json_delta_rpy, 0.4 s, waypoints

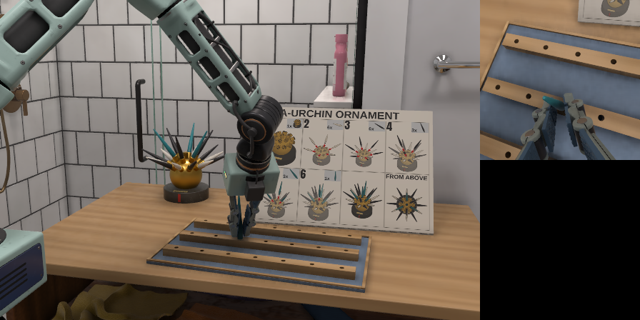R 455 -326 52, 44 22 -87, 43 -90 -1, 13. Base. Camera -542 -535 425, 95 20 -22, 21 -98 0

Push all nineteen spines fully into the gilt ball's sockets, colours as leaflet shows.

{"arm": {"position": {"x": -0.4, "y": 0.1, "z": 0.8}, "rotation": {"roll": -0.1, "pitch": -0.3, "yaw": -0.6}, "grip": 0.00}}
